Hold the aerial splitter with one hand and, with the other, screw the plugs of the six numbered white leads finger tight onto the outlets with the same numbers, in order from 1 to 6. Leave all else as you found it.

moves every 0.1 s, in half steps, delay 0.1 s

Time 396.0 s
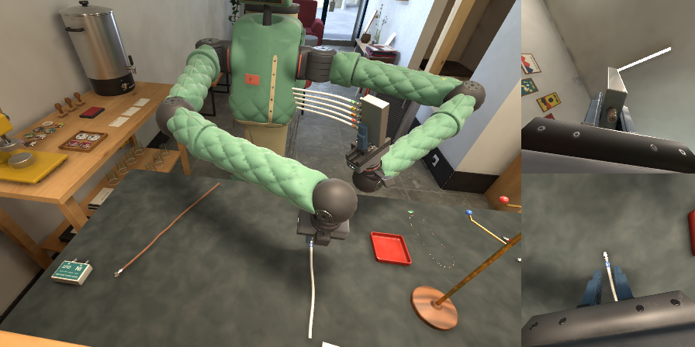C541 R541643346503597524599500488022e441587414 L565569380466407486579464549022e680585462

R501538523
R500528515
R498518507
R497510503
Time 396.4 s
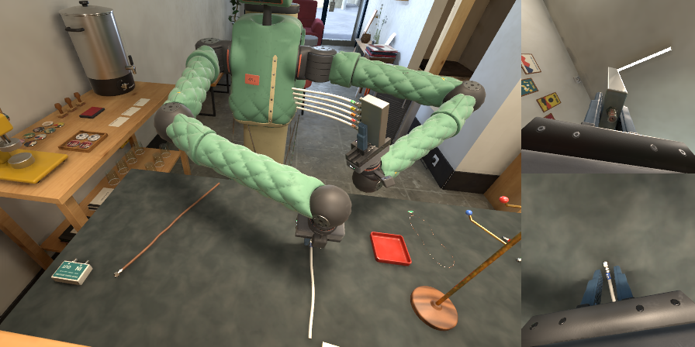C541 R542650350503597524599500488022e439592414 L565569380466407486579464549022e680585462

R499504503
hold
hold
R499498503
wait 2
R499498503500500500478
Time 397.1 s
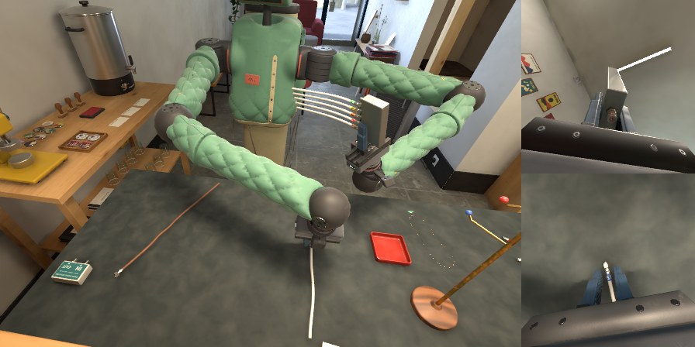C541 R541651350503597524599500488022e439593414 L565569380466407486579464549022e680585462

hold
hold
hold
hold
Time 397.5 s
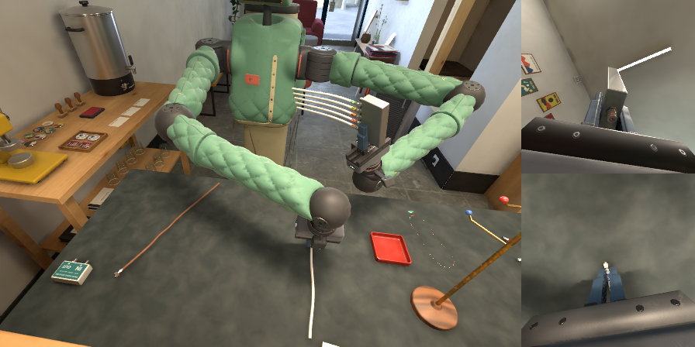C541 R542651350503597524599500488007e439593414 L565569380466407486579464549022e680585462

hold
R492480502
R484462503
R477438501
R473428502
R474422504502502499500
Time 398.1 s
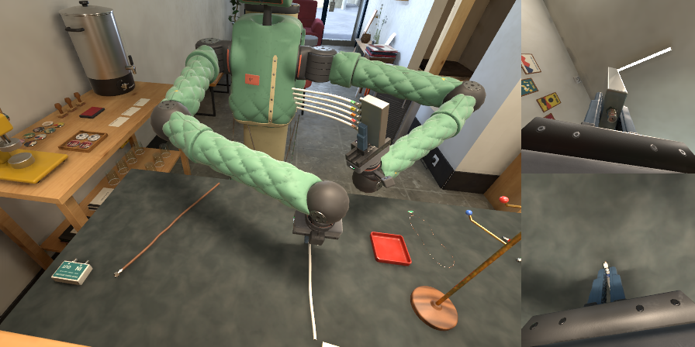C541 R539645350503597524599500488007e436590414 L565569379466407486579464549022e680585462

R475422506504506501500
R480432510509512501500
R488440516514520504500 L498496501
R494450521518528505500
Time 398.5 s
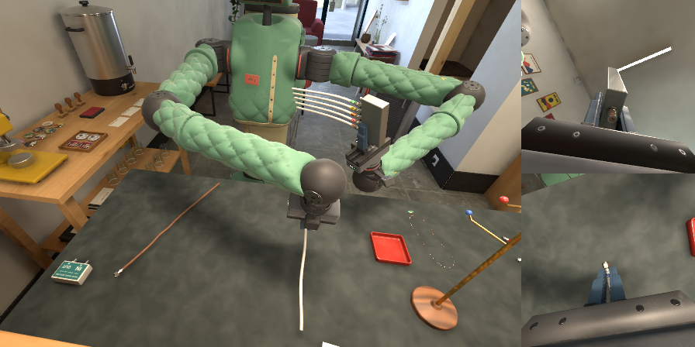C541 R534631351504596526599501484007e432583415 L565569380466407486579464549022e680585462

R498454526520530504500
R498456526520532504500e516494499 Le493504492
R498456526521532506500e515476500
R498454526521534506500e511466501
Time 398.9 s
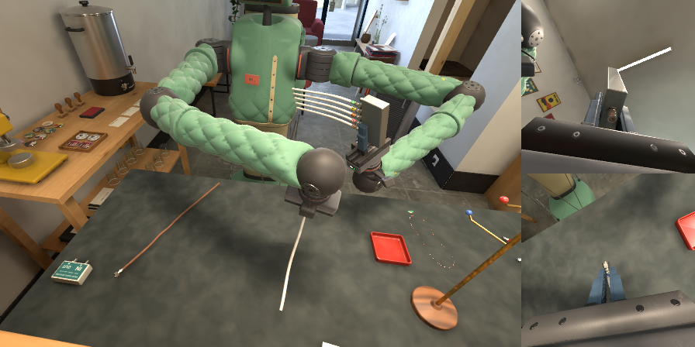C541 R534622355507592538593507464007e432580415 L565569379466407486579464549022e680585462

R500452527523534505500e509476501
R500456525522532503500
R502454525522532503500
R500458525521532506500
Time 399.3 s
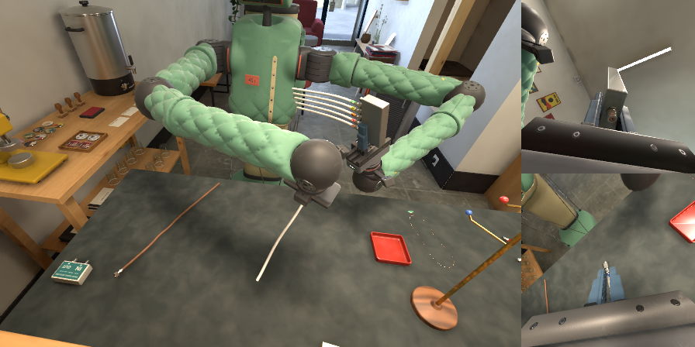C541 R534612360514586549582518445007e430574415 L566569379466407486579464549022e680585462

R502456525521532506500
R502452525520534504500
R499452523522534503500
R499454523522532503500
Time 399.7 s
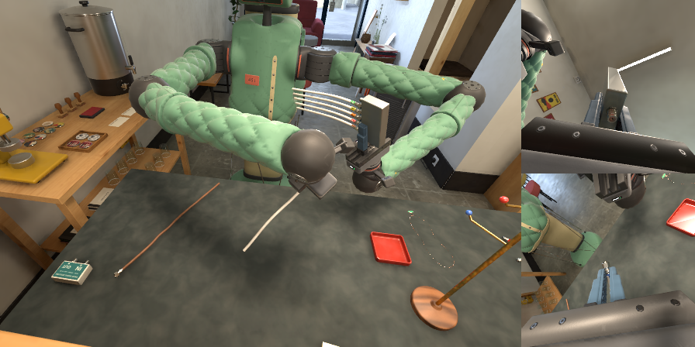C541 R535604364524579557566530431007e426573416 L565569379466407486579464549022e680585462

R501454523523532505500
R501454523521532506500
R501454523520534504500
R501454523522534503500e480496504
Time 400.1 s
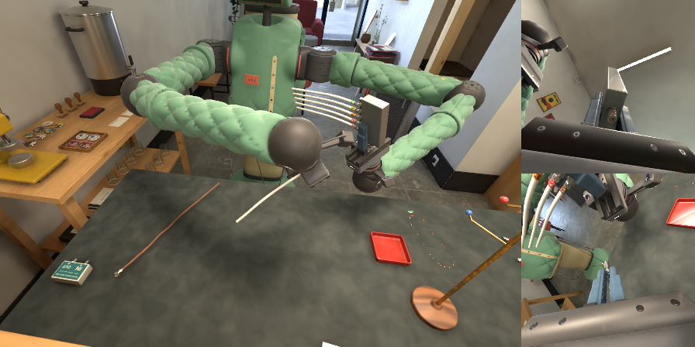C541 R535595368535571562547544424007e420572417 L565569379466407486579464549022e680585462

R500454521522532503500
R503454522523532505500
R502456520520532504500
R500454521520534504500e478512503
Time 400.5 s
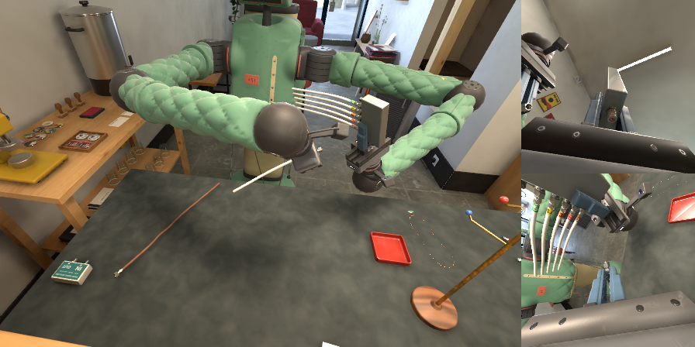C541 R536586372547563562528557422007e413570419 L565569379466407486579464549022e680585462

R500454521520534504500
R500456521522532503500
R500454521523532505500
R500454519521532506500
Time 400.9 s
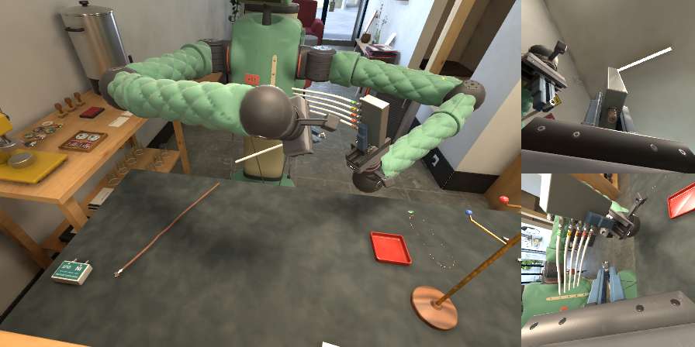C541 R537578376559555558507568428007e405569421 L565569379466407486579464549022e680584462

R502454518520534504500
R502456518522534503500
R500454519522534503500
R499454517521534506500
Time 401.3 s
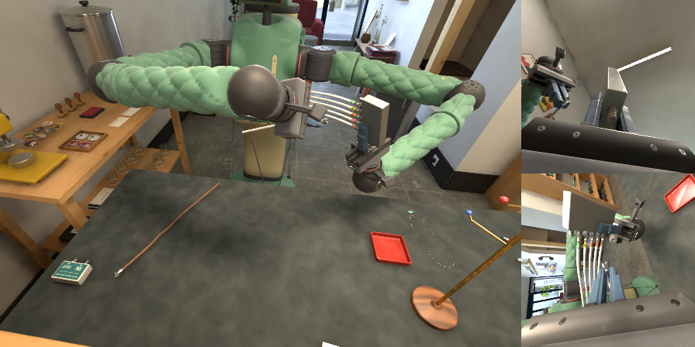C541 R537569379570549551489579439007e397565424 L565569379466407486579464549022e680584462

R499456517521532506500
R500456519520532504500e474466519
R500458519520532504500e476466518
R504458518520530504500e484466516
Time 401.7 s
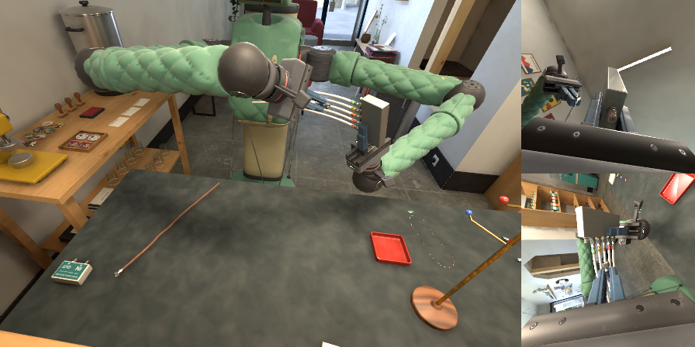C541 R538561383579545541473586456007e389558428 L565569379466407486579464549022e680585462

R512466517518526503500
R531478518511520503500
R551488522507512502500
R566500523503506501500
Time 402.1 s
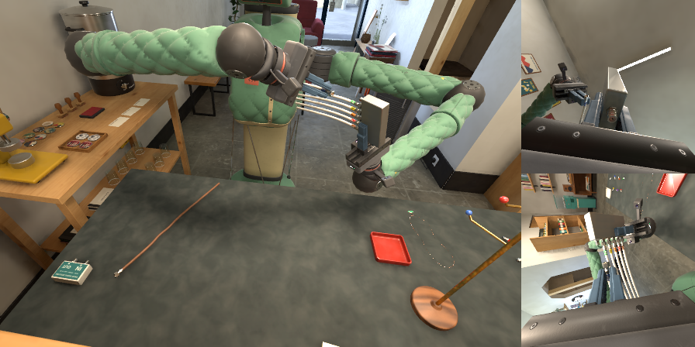C541 R541554386585543530464589473007e386550432 L565569379466407486579464549022e680585462

R570506522
R563506520
R547502515
R524500509
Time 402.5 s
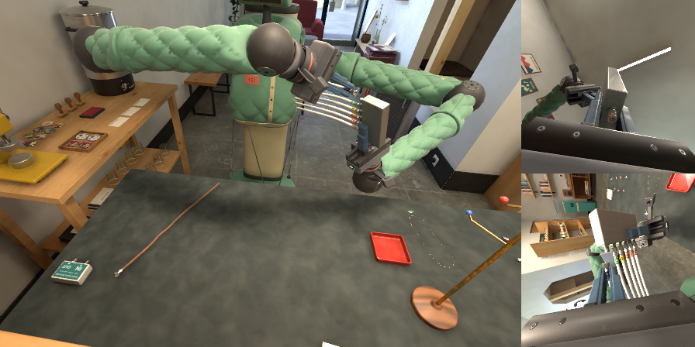C541 R555556389585543529463590475007e395548429 L566569379466407486579464549022e680585462

hold
hold
hold
hold
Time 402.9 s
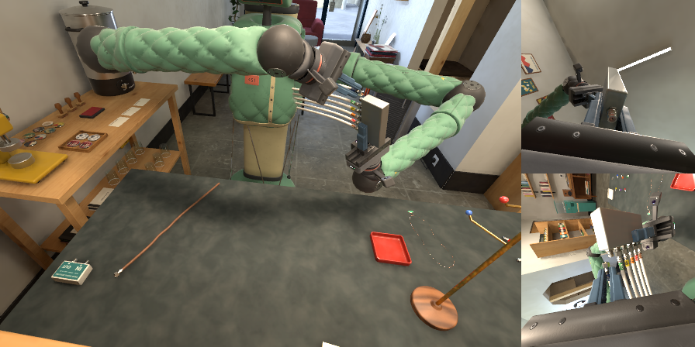C541 R558556390586543529463590475007e397547428 L565569379466407486579464549022e680585462

hold
hold
hold
R493498498
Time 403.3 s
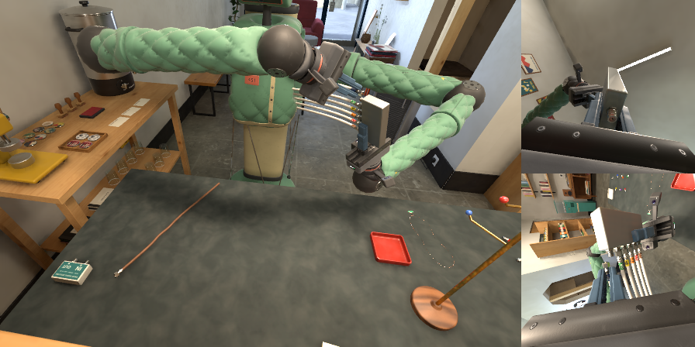C541 R558556390585543529463590475007e397547428 L566569379466407486579464549022e680585462

R487500493
R484504488502500499500
R486502490
R490500495
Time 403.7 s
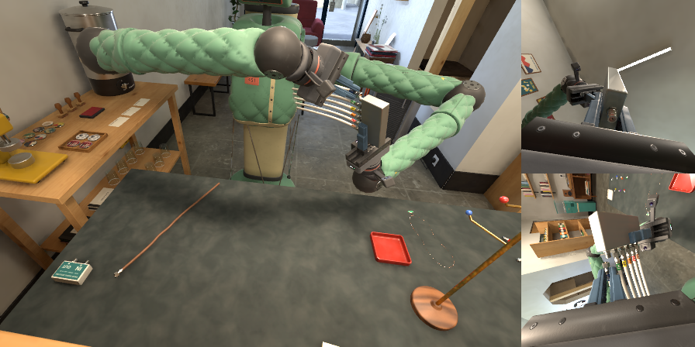C541 R556557389586543529463590476007e396548428 L565569379466407486579464549022e680585462

hold
R499498503
hold
hold
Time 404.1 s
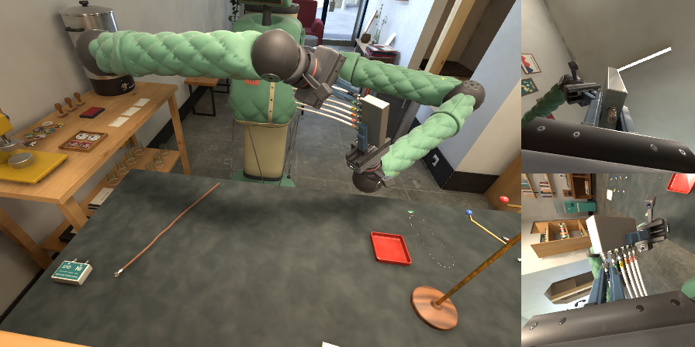C541 R555557388586543529463590476007e396549428 L565569379466407486579464549022e680585462

hold
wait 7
R499498503
R500498500
R501498497
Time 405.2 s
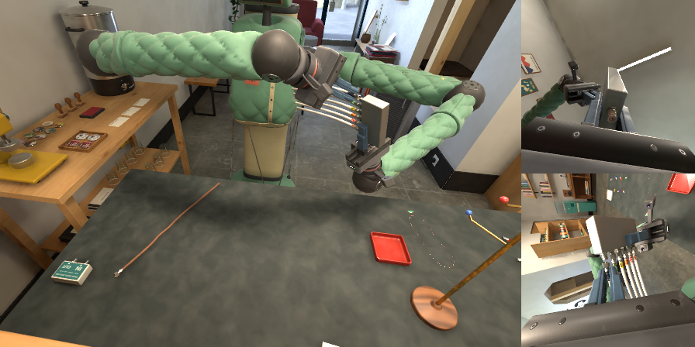C541 R556557387586543529463590476007e396549428 L565569379466407486579464549022e680585462

R501496497
R501496497
hold
hold
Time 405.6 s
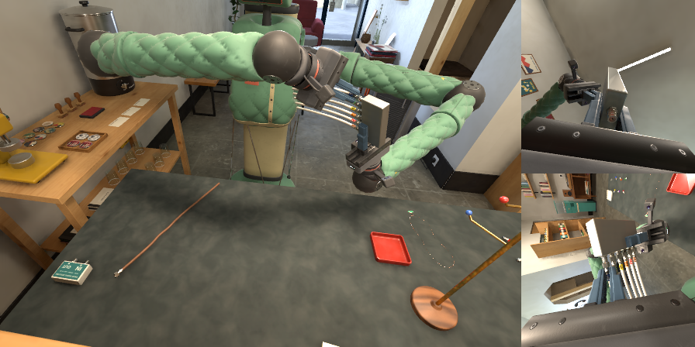C541 R556557386585543529463590476007e397550427 L565569379466407486579464549022e680585462

R499496503
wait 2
R500496500
R499496498501500497500
R500496500508500485500
R500496500516500472500
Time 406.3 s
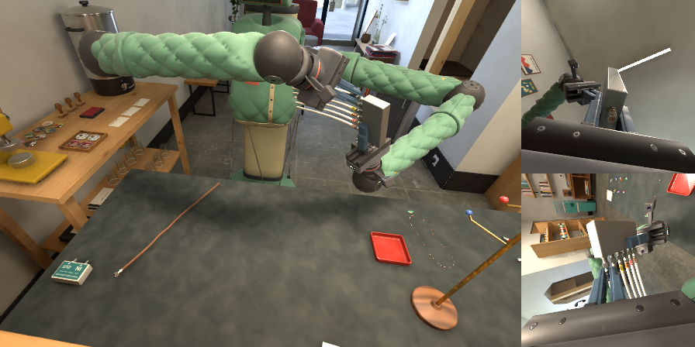C541 R557557386585543530463590476007e398550427 L566569379467407485579464549022e680585462

R497496499521500466500
R498494501519500467500
R499494503512500477500e505568490
R499494504
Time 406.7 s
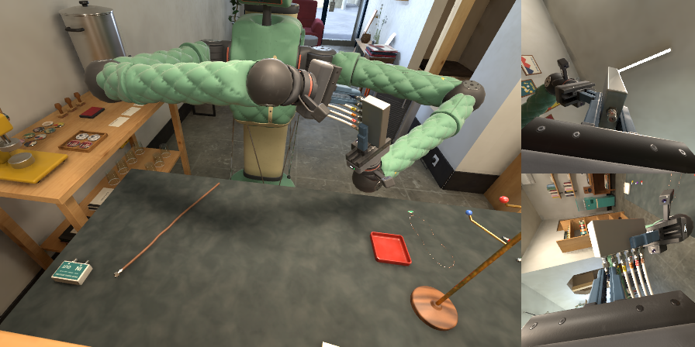C541 R557557386592520534483598488007e395569424 L566569379466407485579463549022e680585462

R499494509
R495494510
hold
R495496504
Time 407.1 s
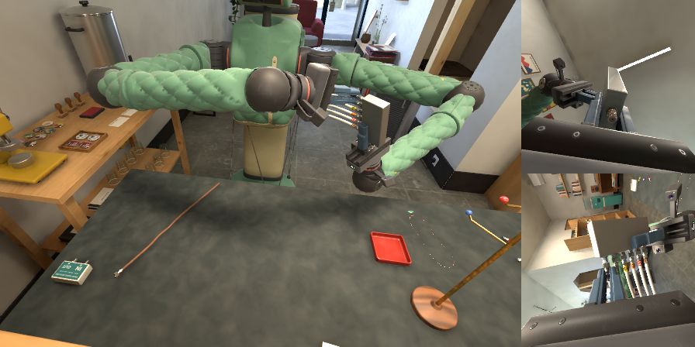C541 R557557386593516534487599489007e394571425 L566569380466407486579464549022e680585462

hold
hold
hold
hold
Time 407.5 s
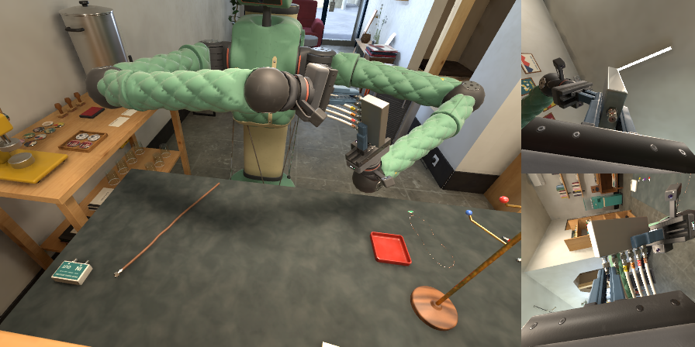C541 R556557386593516534487599489007e394571425 L565569380466407486579464549022e680585462

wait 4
R497496505502500499540
R497496505502500499540
R497496505500498500540
R497496503500498500540
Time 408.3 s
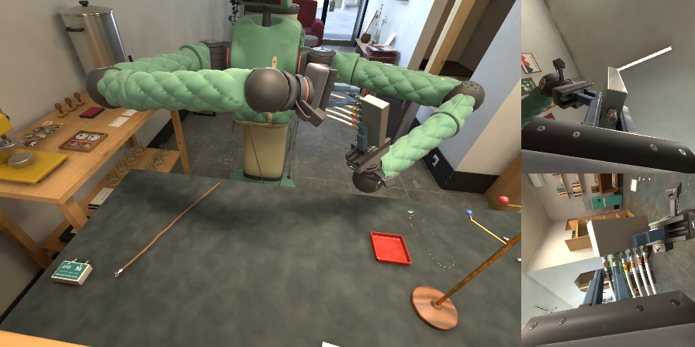C541 R556557387593516534487599490028e394571425 L565569379466407486579464549022e680585462

R499496503500500500540
R497496503500500500540
R497496503500500500525
hold
